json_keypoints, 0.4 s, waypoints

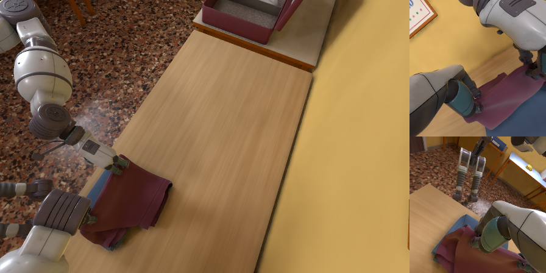R 592 -129 969, 20 -13 -97, -82 52 -24, 3, tips 26 39 155, 30 63 155, 9 62 155. L 687 12 971, 21 -13 -97, -82 52 -25, 4, tips 18 -39 154, 30 -63 155, 3 -62 155. Base. Camera 926 -213 1699, 11 39 -91, 99 -15 5
{"right": {"points": [568.4, -113.8, 1085.9, 601.9, -135.3, 972.1, 582.8, -123.1, 966.6], "thumb": [26.1, 38.6, 154.6], "index": [30.1, 62.9, 155.0], "middle": [8.8, 61.6, 154.5]}, "left": {"points": [661.7, 28.2, 1086.9, 677.1, 18.6, 967.8, 696.4, 6.4, 973.5], "thumb": [18.3, -38.5, 153.8], "index": [29.6, -62.8, 155.0], "middle": [2.9, -62.0, 154.7]}, "base": [0.0, 0.0, 0.000]}

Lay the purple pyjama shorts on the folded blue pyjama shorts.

{"right": {"points": [541.2, -99.7, 1044.8, 573.2, -120.3, 930.5, 556.8, -109.8, 925.8], "thumb": [26.0, 81.6, 136.2], "index": [27.9, 35.9, 142.1], "middle": [7.3, 49.9, 147.9]}, "left": {"points": [634.4, 43.5, 1044.8, 651.4, 33.2, 926.1, 667.8, 22.8, 931.0], "thumb": [26.2, -80.8, 136.8], "index": [28.1, -36.3, 141.8], "middle": [6.7, -48.7, 147.2]}, "base": [0.0, 0.2, 0.000]}
